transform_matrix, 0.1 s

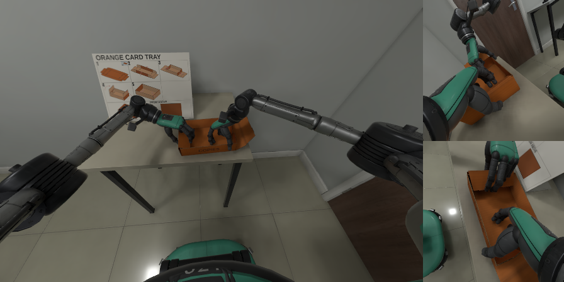R 503 -92 30, -32 -8 -94, 66 69 -28, 74, tips 15 2 125, 24 92 125, 6 91 125, -10 40 66, -21 39 60. L 538 60 30, -17 -34 -92, 15 92 -37, 44, tips 15 -17 124, 23 -76 126, 6 -75 125, -10 -40 67, -21 -39 60. Camera 134 -9 491, 65 -8 -76, -10 -99 1
right matrix: -0.676 0.664 -0.320 0.503 0.717 0.693 -0.077 -0.092 0.171 -0.282 -0.944 0.030; gripper: 0.074; thumb: 0.015 0.002 0.125; index: 0.024 0.092 0.125; middle: 0.006 0.091 0.125; ring: -0.010 0.040 0.066; little: -0.021 0.039 0.060
left matrix: -0.974 0.151 -0.171 0.538 0.203 0.918 -0.340 0.060 0.106 -0.366 -0.925 0.030; gripper: 0.044; thumb: 0.015 -0.017 0.124; index: 0.023 -0.076 0.126; middle: 0.006 -0.075 0.125; ring: -0.010 -0.040 0.067; little: -0.021 -0.039 0.060

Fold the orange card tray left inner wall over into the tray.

right matrix: -0.668 0.654 -0.354 0.500 0.722 0.684 -0.099 -0.096 0.177 -0.322 -0.930 0.017; gripper: 0.079; thumb: 0.015 0.003 0.125; index: 0.024 0.091 0.125; middle: 0.004 0.102 0.126
left matrix: -0.993 0.102 -0.060 0.539 0.117 0.926 -0.359 0.062 0.019 -0.364 -0.931 0.030; gripper: 0.041; thumb: 0.015 -0.018 0.125; index: 0.023 -0.076 0.125; middle: 0.006 -0.076 0.125; ring: -0.010 -0.039 0.067; little: -0.021 -0.039 0.059
